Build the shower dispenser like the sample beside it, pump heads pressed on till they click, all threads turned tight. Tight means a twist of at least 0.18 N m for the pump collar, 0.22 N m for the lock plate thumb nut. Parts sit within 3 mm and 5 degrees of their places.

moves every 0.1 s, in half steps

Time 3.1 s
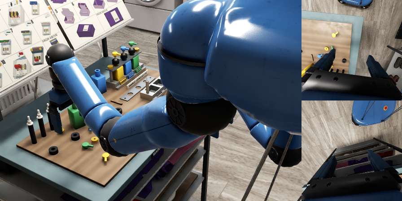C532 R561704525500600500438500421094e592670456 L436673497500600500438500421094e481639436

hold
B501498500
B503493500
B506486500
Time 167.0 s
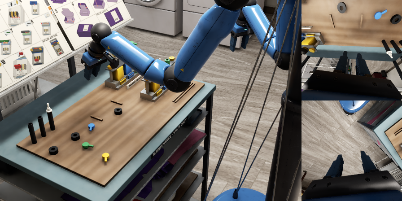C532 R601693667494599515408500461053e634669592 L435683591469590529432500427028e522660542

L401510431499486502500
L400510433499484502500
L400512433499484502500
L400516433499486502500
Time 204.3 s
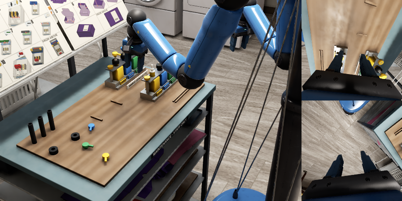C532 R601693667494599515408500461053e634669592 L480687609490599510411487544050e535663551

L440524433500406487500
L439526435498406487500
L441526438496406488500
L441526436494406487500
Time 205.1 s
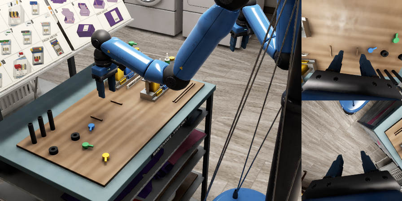C532 R601693667494599515408500461053e634669592 L453699580500600500445500416050e522660545

L441530436499406502500
L441530436500406500500
L441530436500406500500
L441532436499404502500
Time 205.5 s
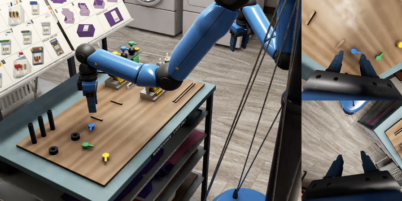C532 R601693667494599515408500461053e634669592 L440706566501600500514500401050e515657540

L439532435499404502500
L439534435499406502500
L441538436499408502500
L454544449499424502500
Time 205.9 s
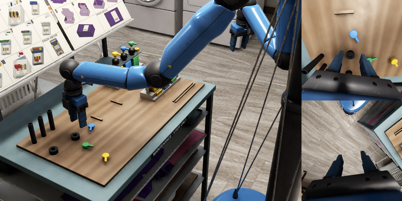C532 R601693667494599515408500461053e634669592 L428713554500600500570500428050e506652536

L471546467500452500500
L488536485500476500500
L497516497
hold
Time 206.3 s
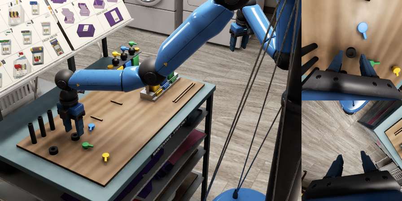C532 R601693667494599515408500461053e634669592 L424721549501600500585499447050e502649535

hold
hold
L499522502
L497540503499500502476
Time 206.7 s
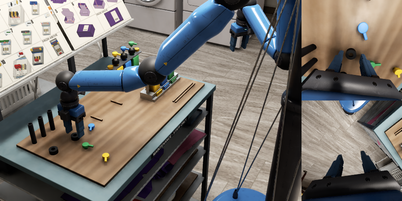C532 R601693667494599515408500461053e634669592 L424724549500600500584500446050e501648535

L497530503
hold
hold
hold
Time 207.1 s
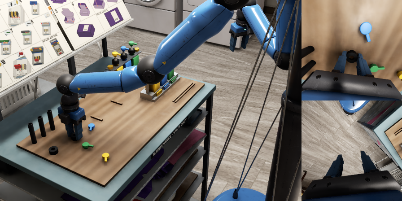C532 R601693667494599515408500461053e634669592 L424726550499600499584500447032e500648535

hold
hold
L500500500501502498492
hold
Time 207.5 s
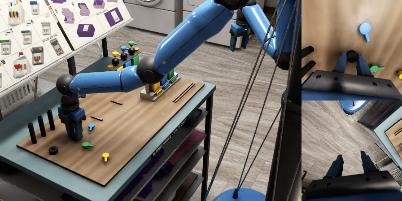C532 R601693667494599515408500461053e634669592 L424726550500600500584500446032e500647535

L500500500500500500500
hold
L502494501
L508466507500498500500
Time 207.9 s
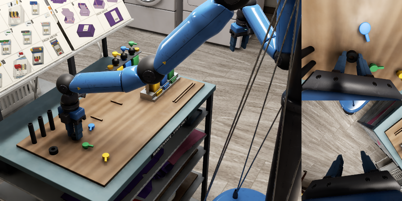C532 R601693667494599515408500461053e634669592 L424725550500600500584500446032e500647535

L518436521500496500500
L541426548500492500500
L565430570500488500500
L577438585500486500500
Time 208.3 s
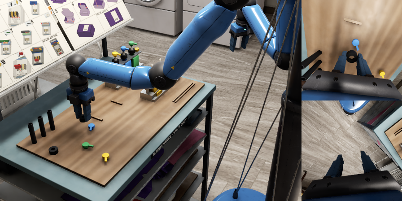C532 R601693667494599515408501461053e634669592 L435710561499600500588501452032e510655538

L582446589501486498500
L581450591501486498500
L581452591501484498500
L581454591501484498500
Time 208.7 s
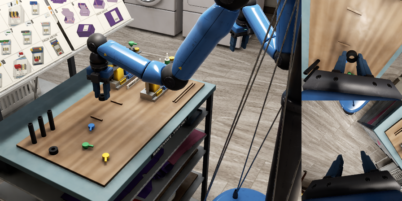C532 R601693667494599515408501461053e634669592 L452699581499600500593501462032e520659544

L583454591502486501500
L583452593508486507500
L583454591515484513500
L583456591517484512500
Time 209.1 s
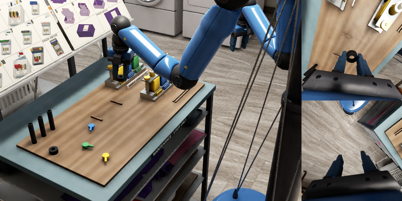C532 R601693667494599515408501461053e634669592 L470689601492599506596510474032e529662549

L583456591516486508500
L583458591517486506500
L583462591516486503500
L583468593513486498500
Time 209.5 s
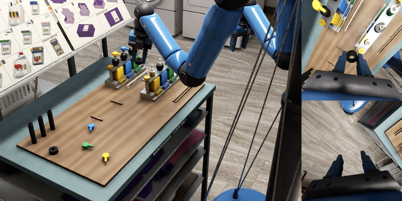C532 R601693667494599515408501461053e634669592 L486681618487598516597516484032e537662554

L584478596509486492500
L586492596502484488500
L586502596494484485500
L583512598486486485500
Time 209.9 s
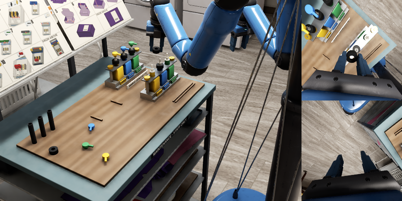C532 R601693667494599515408501461053e634669592 L505679639492598515600509496032e540658566

L579520592481486487500
L556530565480490489500
L532536536484494492500
L512528515
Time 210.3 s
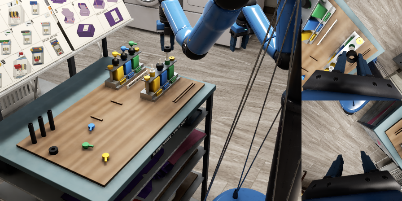C532 R601693668494599515408500461053e634669592 L519686655499600500600501503032e542649580

L502514501
R499498497 L497504497500500500500
hold
hold
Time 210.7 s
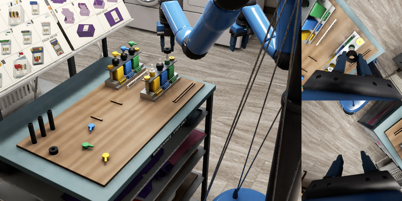C532 R601693667494599515408500461053e634669592 L518687654499600500600501504032e542648581

hold
L500514500
L499528497501500498500
L499534497
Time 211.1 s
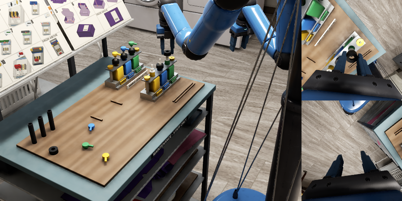C532 R601693667494599515408500461053e634669592 L518691654500600500600500504032e542649580

L498532499
L500526500
L502518501
L502514501
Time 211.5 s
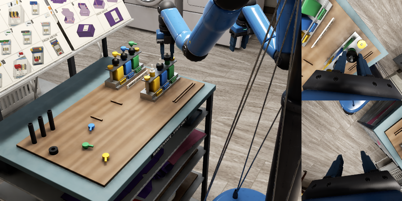C532 R601693667494599515408500461053e634669592 L518696654500600500600500504032e542650579

L500512500
hold
hold
L500502500
hold
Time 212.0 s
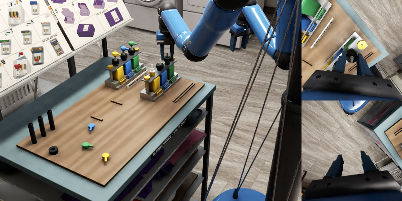C532 R601693667494599515408500461053e634669592 L518697654500600500600500504032e542650579

L500502500500526500490
L500502500500572500500
L500502500500606500500
L500502500500616500500
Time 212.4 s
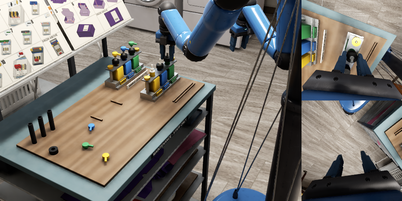C532 R601693667494599515408500461053e634669592 L518697654500600500586500449032e542650579

L500502500500618500500
L500502500500618500500
L500502500500616500500
L500502500500616500500
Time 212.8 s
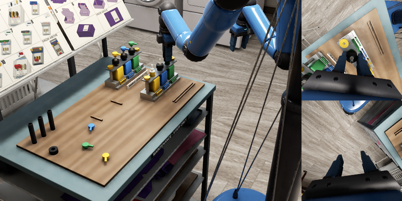C532 R601693667494599515408500461053e634669592 L518697654500600500515500401032e542650579

L500502500500618500500
L500502500500618500500
L500502500500618500500
L500502500498618499500
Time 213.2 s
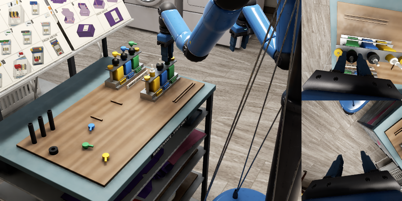C532 R601693667494599515408500461053e634669592 L518697654500600500433500426032e542650579

L500502500498616499500
L500504500500616500500
L501504498500616500500
L501502498500616500500
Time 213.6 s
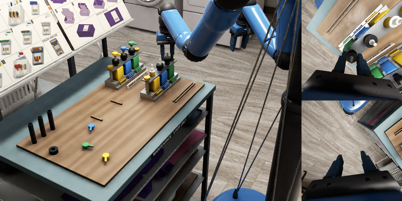C532 R601693667494599515408500461053e634669592 L518698654500600501400500504032e542650579

L500502500500616500500
L500504500498618499500
L500504500500618500500
L501504498500616500500
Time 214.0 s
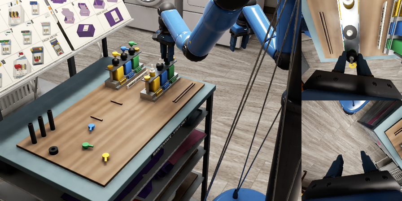C532 R601693667494599515408500461053e634669592 L518698654500600500440500580032e542650579

L500504500500616500500
L500504500500616500500
L500504500500616500500
L500504500502616501500
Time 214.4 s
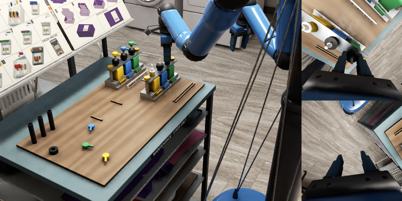C532 R601693667494599515408500461053e634669592 L518698654500600500523500597032e542650579

L500504500502616501500
L500504500500618500500
L500504500500592500510
L500502500502548501506
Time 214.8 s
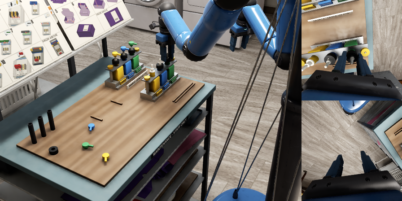C532 R601693667494599515408500461053e634669592 L518698654500600500583500556032e542650579

L500502500502518501500
hold
hold
hold
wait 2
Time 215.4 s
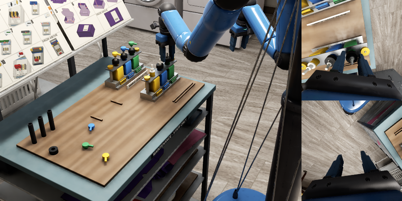C532 R601693667494599515408500461053e634669592 L518698654500600500585500553038e542650579

L500500500500450500500
L500500500500402500500
L500500500500386500500
L500498500500384500500
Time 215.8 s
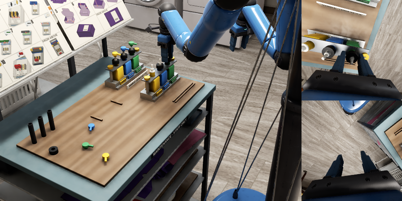C532 R601693667494599515408500461053e634669592 L518698654500600500542500591038e542650579

L500498500500384500500
L500498500500384500500
L500500500500382500500
L500500500500384500500
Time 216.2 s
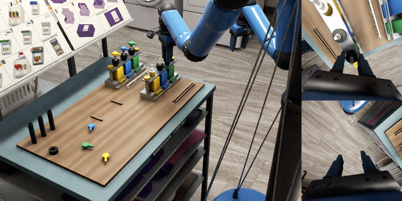C532 R601693667494599515408500461053e634669592 L518698654500600500456500590038e542650579

L500500500500384500500
L500498500500384500500
L500498500501384498500
L501500498501384498500
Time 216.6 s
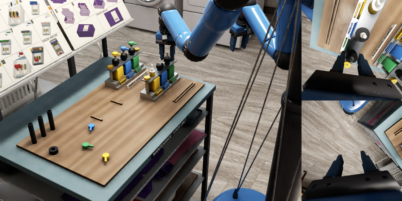C532 R601693667494599515408500461053e634669592 L518698655500600500403500524038e542650579

L501500498500384500500
L500500500500382500500
L502500501500384500500
L500500500500384500500
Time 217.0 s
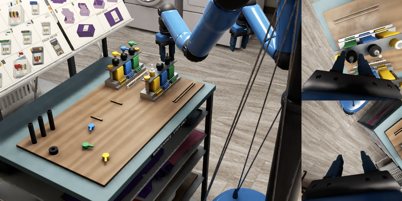C532 R601693667494599515408500461053e634669592 L518698654500600500420500440038e542650579

L500498500500384500500
L500498500500384500500
L500498500500384500500
L500500500500384500500
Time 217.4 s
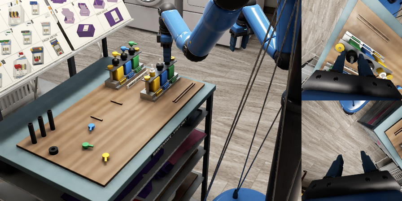C532 R601693667494599515408500461053e634669592 L518698654500600500495500400038e542650579

L500500500500384500500
L500500500500384500500
L501498498500384500500
L501498498500384500500
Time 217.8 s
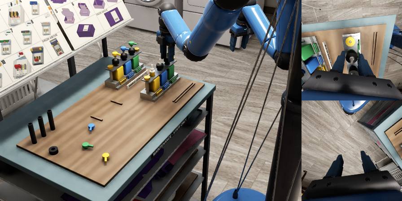C532 R601693667494599515408500461053e634669592 L518698654500600499574500433038e542650579

L500500500500384500500
L500500500500392500487
L500498500502428501500
L500498500502470501500
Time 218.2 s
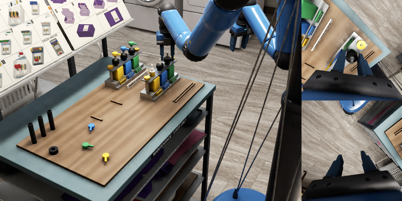C532 R601693667494599515408500461053e634669592 L518698654500600500600500500033e542650579

L500500500500492500500
hold
hold
L500500500500500500490
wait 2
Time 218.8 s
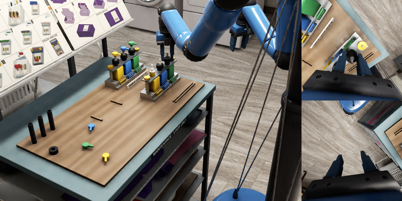C532 R601693667494599515408500461053e634669592 L518698654500600500600500504032e542650579

L501500498500550500500
L501500498500598500500
L500500500500614500500
L500500500500616500500
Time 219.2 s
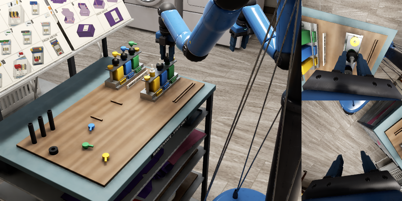C532 R601693667494599515408500461053e634669592 L518698654500600500586500449032e542650579

L500500500500618500500
L500500500500618500500
L500500500500616500500
L500500500500616500500
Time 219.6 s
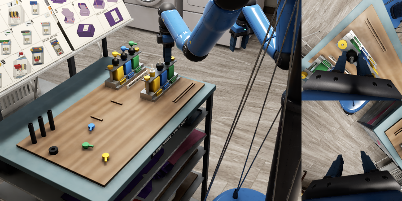C532 R601693667494599515408500461053e634669592 L518698654500600500504500400032e542650579

L500500500500616500500
L500500500500616500500
L500500500500616500500
L500500500500616500500
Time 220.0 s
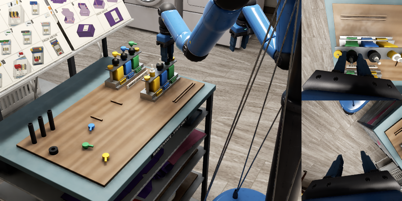C532 R601693667494599515408500461053e634669592 L518698654500600500425500433032e542650579

L500500500500616500500
L500500500500616500500
L500500500500618500500
L500500500500618500500
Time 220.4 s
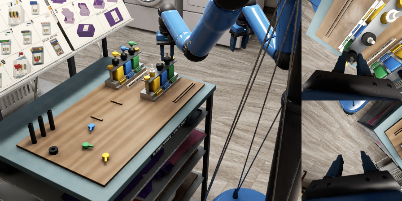C532 R601693667494599515408500461053e634669592 L518698654500600500401500516032e542650579

L501500498500616500500
L501500498500616500500
L502500501500616500500
L502500501500616500500
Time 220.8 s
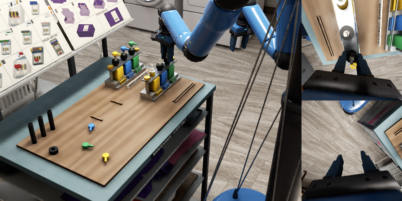C532 R601693667494599515408500461053e634669592 L518698654500600500449500586032e542650579

L500500500500618500500
L500500500500616500500
L500500500500616500500
L500500500500616500500
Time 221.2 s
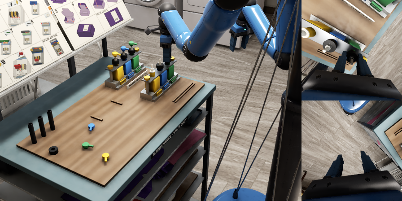C532 R601693667494599515408500461053e634669592 L518698654500600500534500594032e542650579

L500500500500618500500
L500500500500610500510
L500500500500570500506
L500500500500530500500
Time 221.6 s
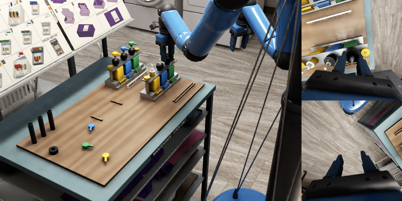C532 R601693667494599515408500461053e634669592 L518699654500600500583500556032e542650579

hold
hold
hold
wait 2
L501500498500452500500
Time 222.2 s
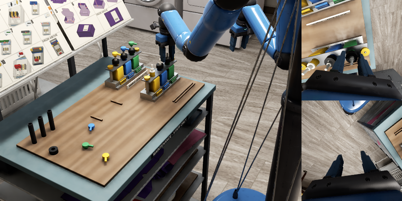C532 R601693667494599515408500461053e634669592 L518699654500600500585500553038e542650579

L501500498500402500500
L500500500500384500500
L500498500500384500500
L500498500500384500500
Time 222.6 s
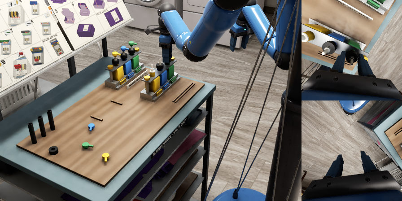C532 R601693667494599515408500461053e634669592 L518699654500600500521500598038e542650579

L500500500500384500500
L500500500500384500500
L501500498500384500500
L501500498500384500500
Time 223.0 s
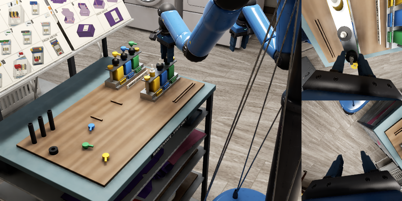C532 R601693667494599515408500461053e634669592 L518699654500600500438500578038e542650579

L502500501498384499500
L502500501498384499500
L500498500500384500500
L500498500500384500500
